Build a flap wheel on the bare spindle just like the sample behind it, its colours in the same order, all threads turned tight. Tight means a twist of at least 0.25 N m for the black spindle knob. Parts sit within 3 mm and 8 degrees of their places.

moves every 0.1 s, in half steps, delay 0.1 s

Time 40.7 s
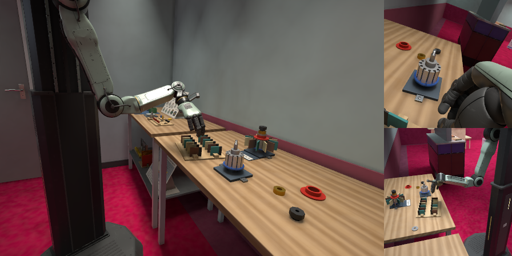C515 R511567470534594497527487404008t520543647i530571650m508570649r487548578e409535451

R476544525
R489532510
R496518502502498501500
hold
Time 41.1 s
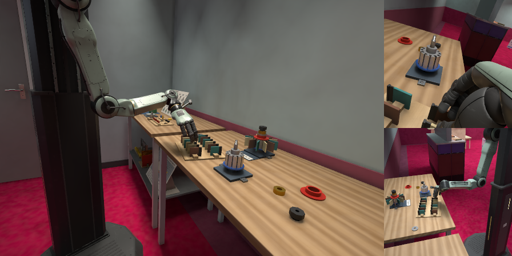C515 R506575474536593496526486405014t519540649i530572650m508573650r487549580e407535450

R500498500500500500500
hold
R500504500
R501520498
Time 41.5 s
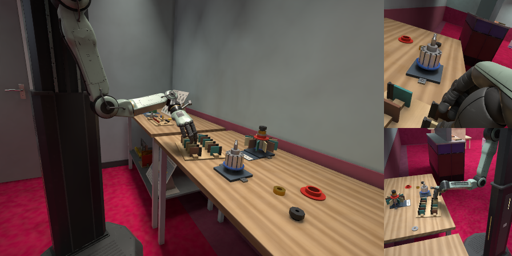C515 R506575474536593497527486405014t519540649i530572650m508573650r487549580e407535450

R499534497
R498534499
R500528500
R500516500
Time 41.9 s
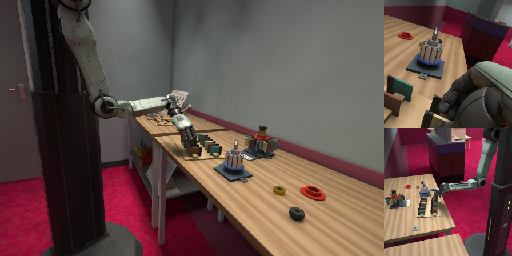C515 R506582474536593496527486405014t519540649i530572650m508573650r487549580e407536450

hold
hold
Rt501502500i500497500m500499500
Rt501505500i500494500m500495500
Rt500505500i500494500
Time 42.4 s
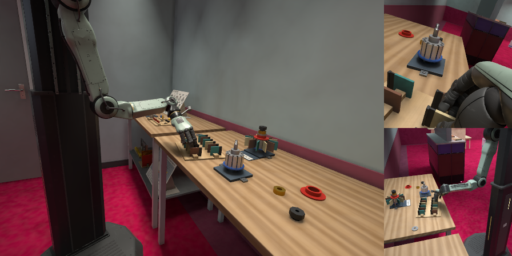C515 R506583474536593497527486405012t519541649i530571650m508572650r487549580e407536450

Rt500505500i500494499m500495500
Rt500504500i500494499m500495500
Rt500499500i500499500m500495500
Rt500502499i500498499m500500499
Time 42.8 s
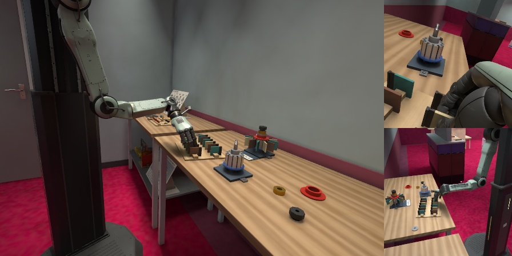C515 R506583474536593497527486405002t519544649i531566650m508566650r487549580e407536450

Rt501509497i499496498m500499498r500500499
Rt501515496i499494498m500497498r500500496
Rt502517494i498492497m499494497
Rr500500496
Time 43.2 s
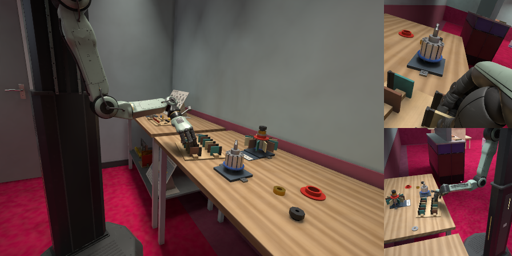C515 R506583474536593497527486405001t520546649i531566650m508566649r487549577e407536450

R500496500t501515495i498491497m499493497r500500497
R500492500r500500497
R500476500r500501497
R500458496
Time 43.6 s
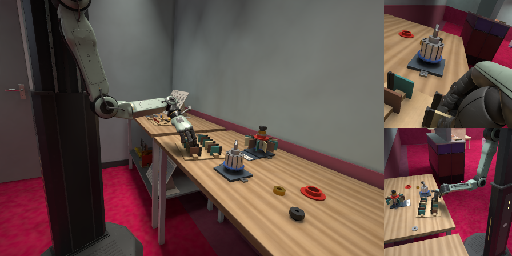C515 R506582474536593497527486405000t519546649i531565650m508566649r487549573e407536450

R507436485500498500500r500501497
R515424472500496500500
R529434448500492500500t502515495r500501497
R541452427500486500500
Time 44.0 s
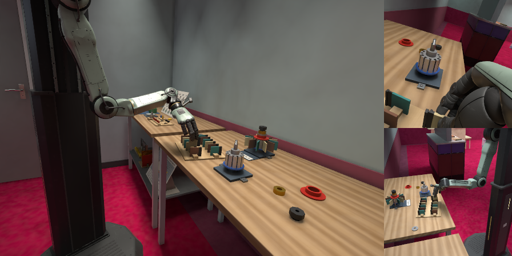C515 R509567470536593498529487405000t519546649i531565650m508566649r487550570e407536448

R547470414502484501500
R550482409503484499500r500501499
R551486407501484498500
R551488407500484500500
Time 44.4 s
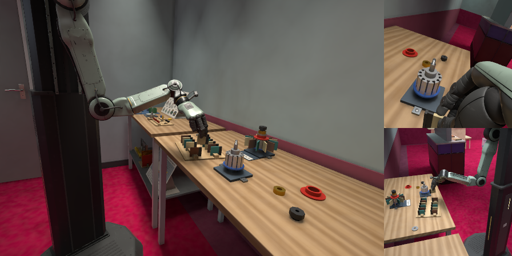C515 R520561451535594504541489409000t519546649i531565650m508566649r486551568e407536442

R550488409500484500500
R550488409501484498500
R547492414501486498500
R543496421501488498500
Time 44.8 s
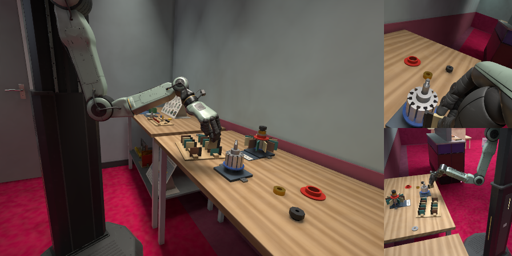C515 R531559431534594510552490415000t519546649i531565650m508566649r486552567e412536438

R532504442499490497500
R522512464498494499500
R510510483
hold
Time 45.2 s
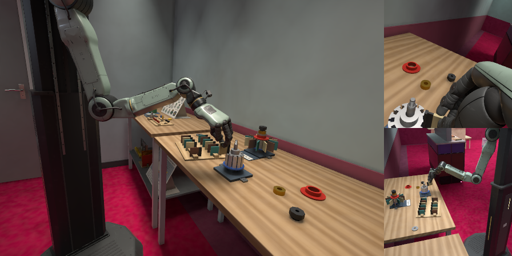C515 R537560420533594512558490419000t519546649i531565650m508566649r486552567e415535436

hold
hold
hold
R500502500
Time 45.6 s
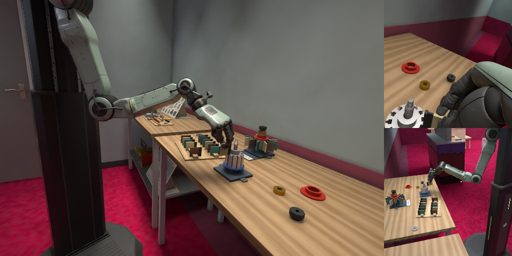C515 R537560419533594512557490419000t519546649i531565650m508566649r486552567e415535436

hold
R500502500
hold
hold
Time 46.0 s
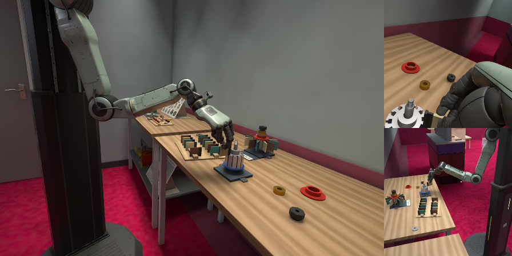C515 R537560419533594512557490419000t519546649i531565650m508566649r486552567e415535436

hold
R499500502504502498500
R499500502510506495500
R497502501511508493500
R497504501509508493500
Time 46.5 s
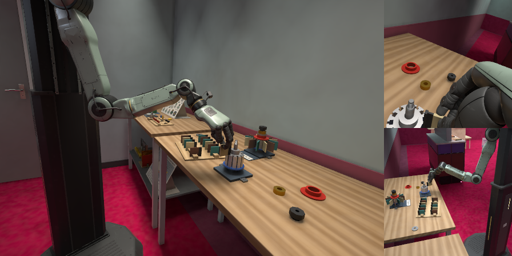C515 R537560420536592515555492417000t519546649i531565650m508566649r486552567e413535435

R500506500
R500508500
R500508500
R500508500
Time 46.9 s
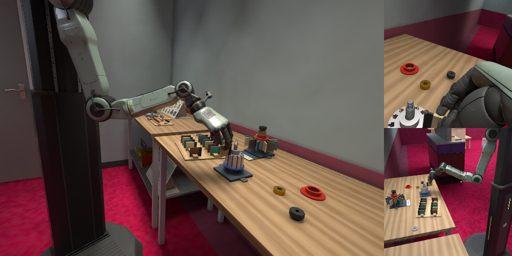C515 R537562420538591516552493415000t519546649i531565650m508566649r486552567e412535435

R500506500
R500504500
Rt503515495i498491496
hold
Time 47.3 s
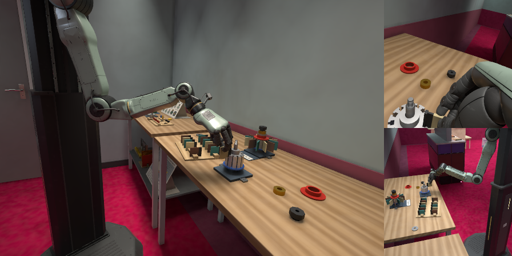C515 R537563420539591516552493415000t519546649i531565650m508566649r486552567e412535435

hold
R500518500
R500536500
R500542500
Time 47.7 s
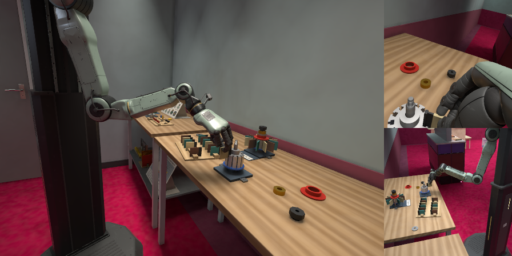C515 R537566420538591516552493415000t519546649i531565650m508566649r486552567e412536435

R497538501
R496528502500506500500
R496514507500512500500
R495506513500520500500
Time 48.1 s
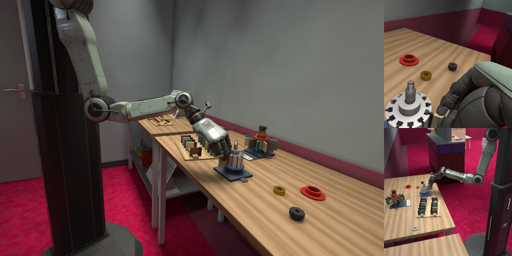C515 R537573420539591515550493413000t519546649i531565650m508566649r486552567e411536436

R491502518502530501500
R491500523500534500500
R493500524500534500500
R494500522500534500500
